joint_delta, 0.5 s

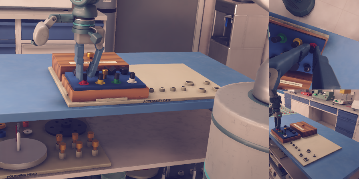R joints -67 42 96 1 42 43, 260 535 81, -1 0 -100, -40 92 0, 15. Torso joints 236. Base. Camera -906 343 455, 94 2 -33, 5 -100 8

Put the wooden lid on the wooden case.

R499497498500506501510 B500500500
